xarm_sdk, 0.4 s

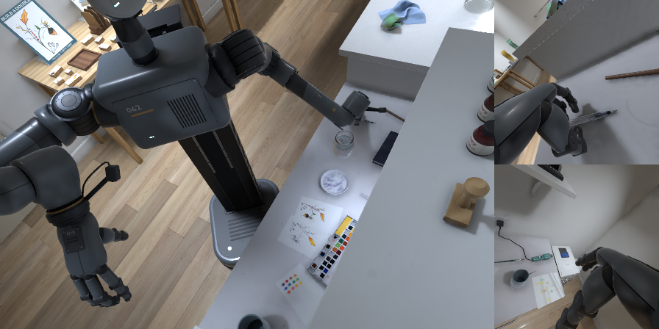R 493 -107 1258, 0 0 -100, 100 0 0, 96, tips 17 -13 122, 29 106 123, 6 107 125, -18 107 121. L -70 596 765, 2 0 -100, 95 -33 2, 14, tips 17 -25 108, 26 -67 110, 6 -44 75, -13 -40 66. Base. Camera 710 229 1796, -56 -9 -82, 17 96 -22
right.set_servo_cartesian([493.4, -106.7, 1258.5, 180.0, 0.0, 90.0])
right.set_gripper_position(850)
right.move_thumb(16.8, -12.7, 121.9)
right.move_index(29.1, 106.0, 123.5)
right.move_middle(5.6, 107.0, 124.6)
right.move_ring(-18.0, 106.8, 121.1)
left.set_servo_cartesian([-70.1, 596.2, 764.6, 179.1, -0.1, 71.0])
left.set_gripper_position(125)
left.move_thumb(16.9, -24.9, 107.6)
left.move_index(25.8, -67.2, 109.5)
left.move_middle(5.6, -43.7, 74.9)
left.move_ring(-13.1, -40.2, 66.3)
base.move(0.0, 0.0, 0.0)

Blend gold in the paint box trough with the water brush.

right.set_servo_cartesian([493.8, -106.9, 1257.9, 180.0, 0.0, 90.0])
left.set_servo_cartesian([-73.4, 596.6, 762.0, 179.7, -0.2, 71.7])
left.set_gripper_position(127)
left.move_thumb(17.0, -24.5, 107.7)
left.move_index(26.1, -67.3, 109.5)
left.move_middle(5.6, -43.8, 74.1)
left.move_ring(-13.3, -40.1, 65.7)
base.move(-0.1, 0.0, 0.0)
